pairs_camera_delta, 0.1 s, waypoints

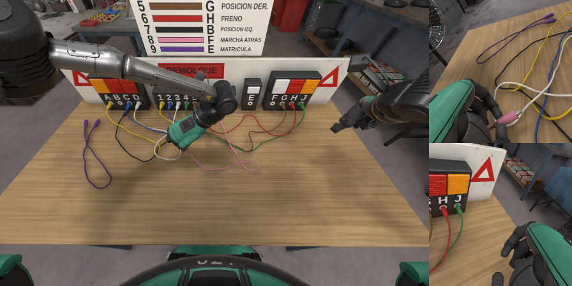R 349 -51 436, -16 43 89, 77 -51 39, 13, tips 17 27 106, 17 67 108, 6 44 74, -10 40 66, -21 39 59. L -104 -8 505, -13 39 91, 91 -32 27, 1, tips 17 -35 106, 18 -56 108, 6 -45 63, -10 -43 56, -22 -42 51. Base. Head 0 46. Camera 452, 0 -61 -79

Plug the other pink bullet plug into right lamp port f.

R: position x=+0 y=+1 z=+0 rotation rx=-0.1 ry=+0.0 rz=+0.0 grip=+1 thumb thumb_x=+0 thumb_y=+0 thumb_z=+0 index index_x=+0 index_y=+0 index_z=+0 middle middle_x=+0 middle_y=+0 middle_z=+0 ring ring_x=+0 ring_y=+0 ring_z=+0 little little_x=+1 little_y=+0 little_z=+0 | L: position x=+78 y=+34 z=+25 rotation rx=+0.0 ry=+2.8 rz=+2.9 grip=-1 thumb thumb_x=+3 thumb_y=-20 thumb_z=-13 index index_x=+4 index_y=+19 index_z=-14 middle middle_x=+0 middle_y=+1 middle_z=+0 ring ring_x=+0 ring_y=+0 ring_z=+0 little little_x=+0 little_y=+0 little_z=+0 | base forward=+0 left=+0 turn_left=+0.0 | head pan=+0.3 tilt=-0.4
